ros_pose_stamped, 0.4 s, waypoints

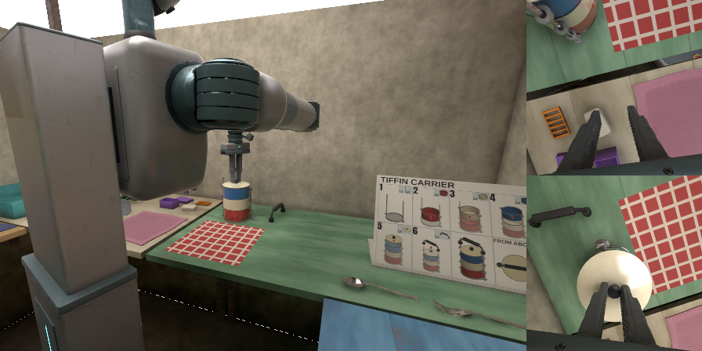R 527 156 183, 0 0 -100, -98 19 0, 20. L 422 350 127, 0 0 -100, -98 -20 0, 42. Base. Camera -256 -551 437, 80 57 -22, 58 -81 2
right_pose: {position: {x: 0.5273, y: 0.1563, z: 0.1833}, orientation: {x: 0.637, y: -0.771, z: 0.001, w: 0.001}}
right_gripper: {position: 0.0202}
left_pose: {position: {x: 0.4222, y: 0.3497, z: 0.1267}, orientation: {x: 0.774, y: -0.633, z: 0.000, w: 0.001}}
left_gripper: {position: 0.0424}
base: {forward: 0.0000, left: 0.0000, turn_left: 0.000}

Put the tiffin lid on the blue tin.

right_pose: {position: {x: 0.5272, y: 0.1559, z: 0.1814}, orientation: {x: 0.637, y: -0.771, z: 0.001, w: 0.000}}
right_gripper: {position: 0.0402}
left_pose: {position: {x: 0.4221, y: 0.3493, z: 0.1269}, orientation: {x: 0.778, y: -0.628, z: -0.002, w: 0.002}}
base: {forward: -0.0001, left: 0.0002, turn_left: 0.000}
